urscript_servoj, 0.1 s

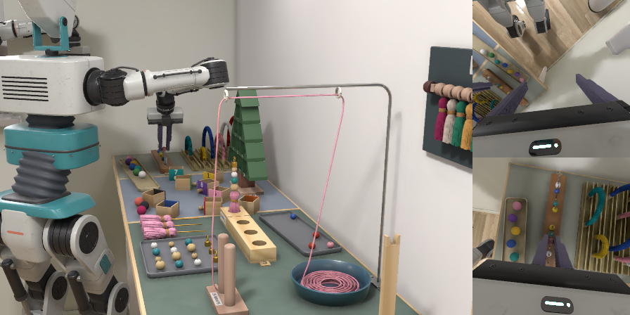R joints 102 55 -111 119 -102 57 33, 473 -174 78, 32 22 -92, 57 -82 -1, 17. L joints 126 40 -101 100 -61 98 -121, 420 180 289, 0 0 -100, 0 100 0, 128. Torso joints 335. Base. Camera -1427 -1182 548, 91 34 -23, 35 -94 0
servoj([1.7793, 0.9549, -1.9430, 2.0799, -1.7795, 0.9924, 0.5845]) # right
rq_move(221) # right
servoj([2.1996, 0.6992, -1.7602, 1.7465, -1.0640, 1.7086, -2.1044]) # left
rq_move(0) # left
set_torso([0.335])
set_base([0.000, 0.000, 0.0000])

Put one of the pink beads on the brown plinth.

servoj([1.7932, 0.9452, -1.9571, 2.0728, -1.7760, 0.9813, 0.5830]) # right
rq_move(233) # right
servoj([2.2013, 0.6990, -1.7591, 1.7438, -1.0617, 1.7113, -2.1054]) # left
set_torso([0.333])
